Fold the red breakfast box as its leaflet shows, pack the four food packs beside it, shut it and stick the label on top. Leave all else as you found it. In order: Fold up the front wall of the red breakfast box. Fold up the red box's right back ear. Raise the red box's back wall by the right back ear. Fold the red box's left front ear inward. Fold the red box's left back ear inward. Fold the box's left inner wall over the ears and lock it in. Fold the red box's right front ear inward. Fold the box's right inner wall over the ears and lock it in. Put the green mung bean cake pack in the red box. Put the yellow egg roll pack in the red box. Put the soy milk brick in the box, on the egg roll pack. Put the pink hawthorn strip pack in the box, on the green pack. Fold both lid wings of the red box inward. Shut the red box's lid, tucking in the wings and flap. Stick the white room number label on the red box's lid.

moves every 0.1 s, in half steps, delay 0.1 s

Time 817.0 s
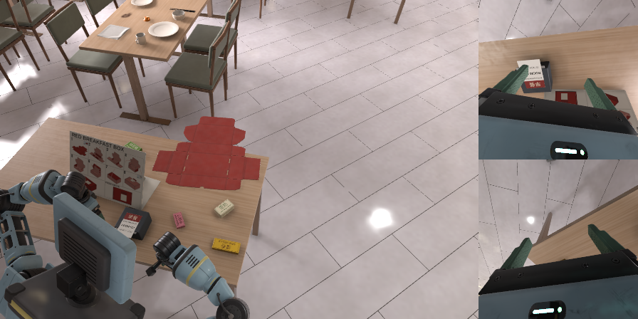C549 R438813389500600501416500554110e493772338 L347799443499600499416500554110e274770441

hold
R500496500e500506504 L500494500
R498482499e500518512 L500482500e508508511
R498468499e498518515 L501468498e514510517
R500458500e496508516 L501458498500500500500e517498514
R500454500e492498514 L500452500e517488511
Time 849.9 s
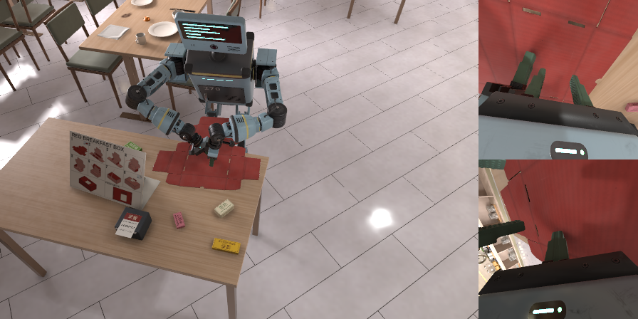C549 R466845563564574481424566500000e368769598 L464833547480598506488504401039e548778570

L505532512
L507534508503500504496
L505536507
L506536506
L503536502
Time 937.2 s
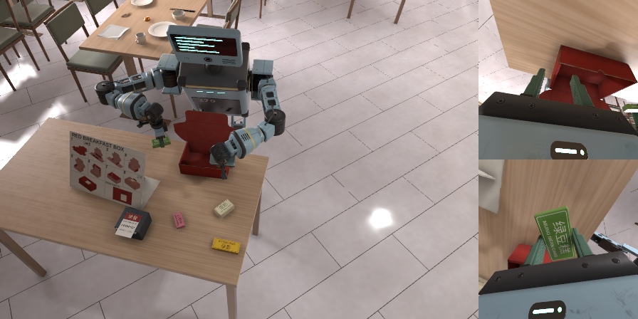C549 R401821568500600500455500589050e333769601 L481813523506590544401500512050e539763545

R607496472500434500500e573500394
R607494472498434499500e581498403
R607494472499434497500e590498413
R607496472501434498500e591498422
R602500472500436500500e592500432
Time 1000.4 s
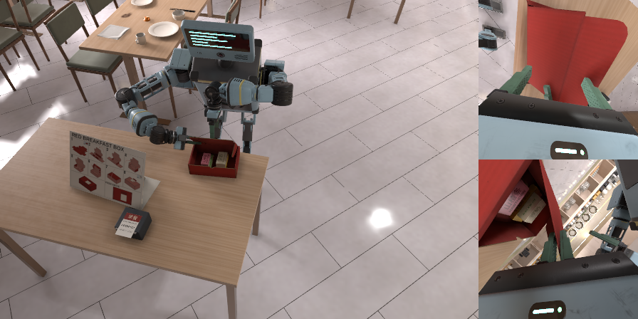C549 R449807559593535513512440579009e351782610 L468792555496596473488473405097e546734558

R500504496505500498500 L497544464486500501500
R500504496508498498500 L496552466487500502496
R498504495511498497500 L497556464496498500500e494526490
R499504493514498496500 L498558467508498498491e495532488
R499502493511498497500e509520491 L500550479525500496500e500538484
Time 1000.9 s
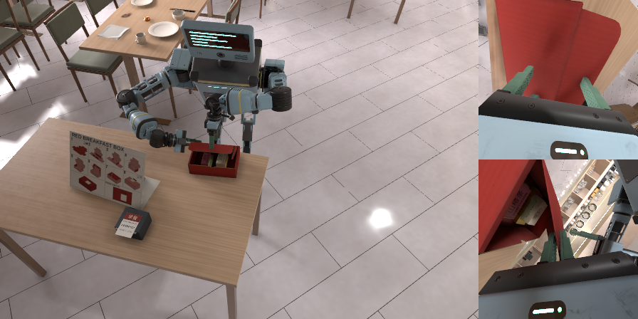C549 R449810556593532517511430571009e353784608 L467806545495595469488468406084e545740556

R501500494506498497500 L501540494541500496490
R501498498505498496500 L502530501547498494500
R499498497e504516500 L502526505545500493487
R499498497502500497500 L501524510540500495500
R501498498504500497500 L501522510537500495490
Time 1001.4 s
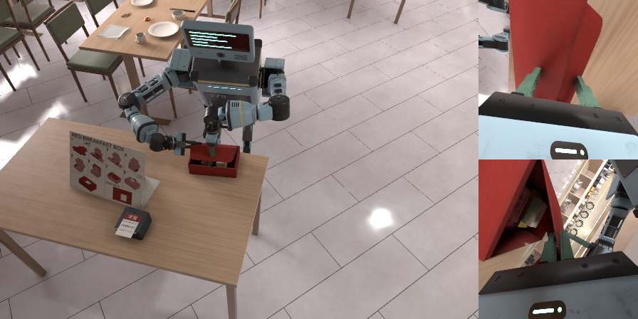C549 R449811555593531519510427567009e354788607 L467811546500600507487507401061e543751553

R500500496504500497500 L503522511534500496490
R501502494507500495500e509518496 L501524507531500497493
R500508491515500494500e515530494 L502528501530500496500
R501514487522500494500e519534490 L500534496530500496503
R499516486525500496500e522536489 L499536493528500495500
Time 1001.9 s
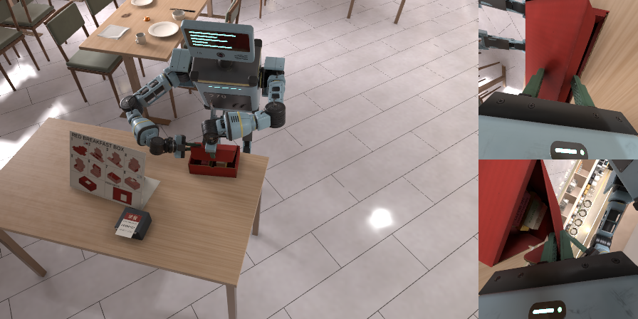C549 R448814553594525524508417555009e358793605 L467816546504593536488536408056e538760552

R499516486525500496500e523538492 L499536493525500496505
R500518488524502495500e524536495 L499532493518500496500
R501516489521502496500e522536498 L498530495514500499500
R501510494511502497500e513522498
R502504497504502497500 L499512502502500501497
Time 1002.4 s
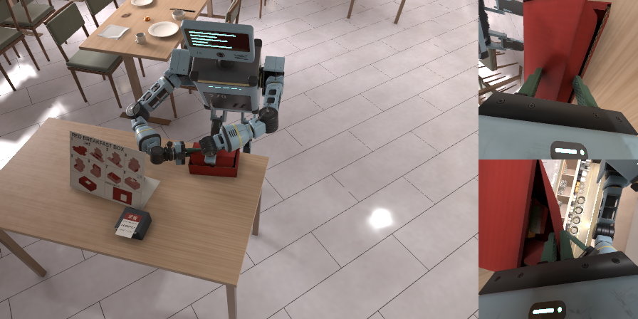C549 R448818551594519528506408540009e363802604 L467822544505587549489549414061e532767552

hold
R501498498
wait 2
R498498499499500497510 L499504497483502502507
R493498501499502497519 L499502490468502505516
R474502506499506497500 L498498487465500506500e529466498
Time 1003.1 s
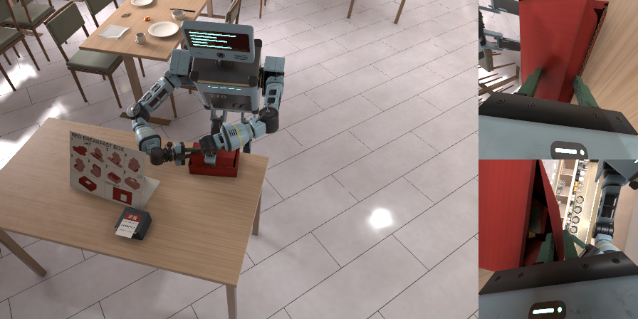C549 R447818551595518527506408539028e363802604 L467822542504592539488539409076e535765552

R450504511498512495505 L498496487470500504500
R430502514499516493500e464510560 L499498490481500501500
R426504514499516493503e468518567 L498502495490500501503
R436504512499514493500e473512556 L498506492492500502500
R453502511498512495500e481508542 L499510490492500502506
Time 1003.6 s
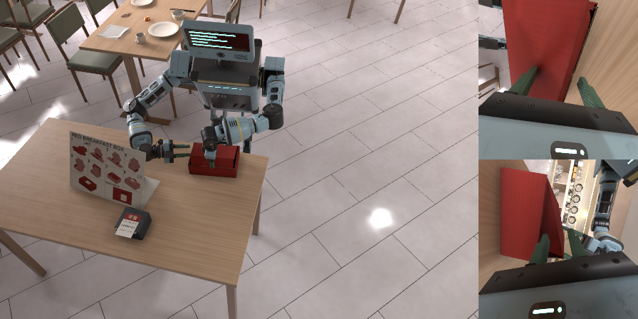C549 R430819555598512513506408540037e354804618 L466822540502598522488522403086e538761552

R475500504499506497500 L498512487487500502500
R493502501 L499516486483500502505
L498518483480500503500
L499520486481500501500
L498516492483500502500
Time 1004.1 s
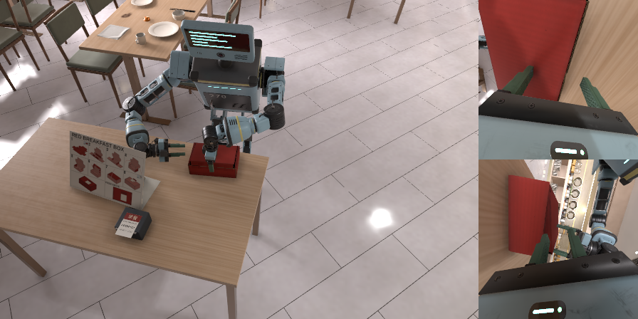C549 R428819555599512512506409540037e353805621 L466826537501600507488507401092e539760551

L499514497486500504500
L499514497490500501500
L501512498493500501500
hold
L500502500
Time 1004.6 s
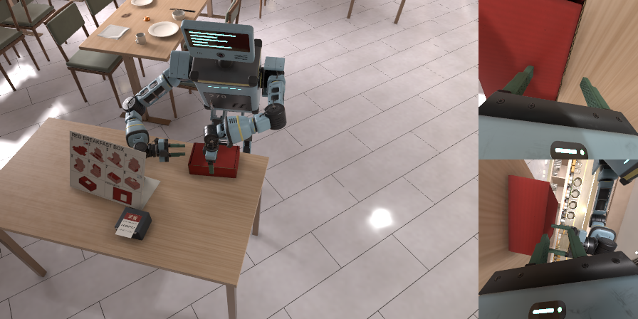C549 R428819555599512512506408540037e353805621 L466829536499600500488500401092e541760551

L500502500
hold
R498496499 L500496500
R492474498 L500472500e499480502
R485452498499500502497 L497450501501498503496e501468503
R470440500498502515500 L486458501508490514500
R458440502498506529497 L475480500518480526492
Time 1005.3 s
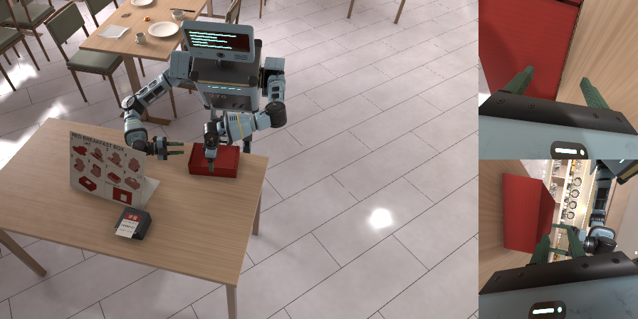C549 R425812555598514512508409540034e350800622 L465822537497600501489501401088e542757552

R443456503494510547500 L470486492529466539500
R433476506494512565496 L469480483537456548493
R424484508492514571500 L478472470538450551500
R422484509491516573496 L490470456539448549493e562548504
R420482508491516573500 L508470440540446547500
